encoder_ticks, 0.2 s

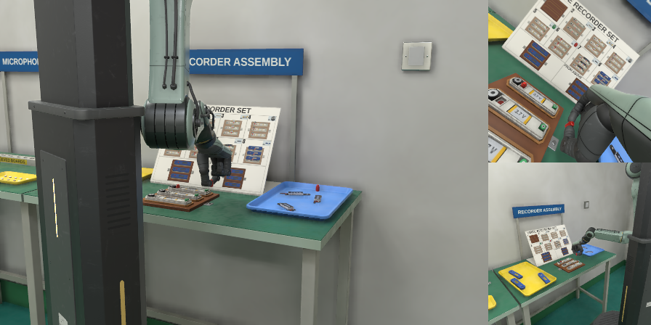R joints -48 -16 110 -18 -57 27, 372 268 54, 5 2 -100, 90 43 5, 0, tips 22 42 128, 24 69 131, 8 52 81, -13 50 71. Torso joints 782. Base. Camera -462 -854 399, 64 75 -19, 76 -65 1
1505,1861,3295,1849,1403,2356,0,22,42,128,24,69,131,8,52,81,-13,50,71,782,0,0,2048

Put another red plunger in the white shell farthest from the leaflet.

1396,1858,3299,1787,1366,2475,0,23,44,127,25,66,130,8,52,81,-13,50,71,782,0,0,2048
